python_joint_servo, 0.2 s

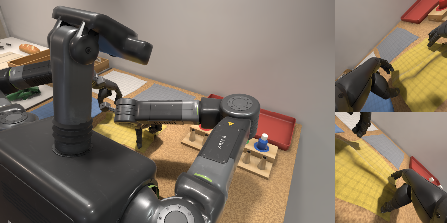R joints 111 1 -95 115 54 -96 109, 425 101 819, 10 2 -100, 99 9 10, 95, tips 14 -3 125, 24 106 124, 6 106 126, -10 40 66, -21 39 60. L joints 97 81 -68 133 73 -77 47, 445 293 872, 0 0 -100, -99 11 0, 52, tips 15 -13 125, 23 -80 125, 6 -80 125, -10 -40 66, -21 -39 60. Torso joints 138. Base. Camera -100 -305 1380, 71 43 -56, 54 -84 3
right.servo_j([1.939, 0.026, -1.663, 2.015, 0.944, -1.671, 1.898])
right.gripper.move(0.095)
right.move_thumb(0.014, -0.003, 0.125)
right.move_index(0.024, 0.106, 0.124)
right.move_middle(0.006, 0.106, 0.126)
right.move_ring(-0.010, 0.040, 0.066)
right.move_little(-0.021, 0.039, 0.060)
left.servo_j([1.696, 1.406, -1.186, 2.324, 1.274, -1.337, 0.826])
left.gripper.move(0.052)
left.move_thumb(0.015, -0.013, 0.125)
left.move_index(0.023, -0.080, 0.125)
left.move_middle(0.006, -0.080, 0.125)
left.move_ring(-0.010, -0.040, 0.066)
left.move_little(-0.021, -0.039, 0.060)
torso.move(0.138)
base.move(0.000, 0.000, 0.000)

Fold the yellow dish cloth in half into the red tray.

right.servo_j([1.934, 0.008, -1.668, 2.050, 0.940, -1.701, 1.936])
right.gripper.move(0.096)
right.move_thumb(0.016, -0.016, 0.121)
right.move_index(0.024, 0.106, 0.125)
right.move_middle(0.006, 0.107, 0.125)
left.servo_j([1.698, 1.406, -1.185, 2.325, 1.276, -1.338, 0.825])
left.move_index(0.024, -0.081, 0.126)
left.move_ring(-0.010, -0.041, 0.066)
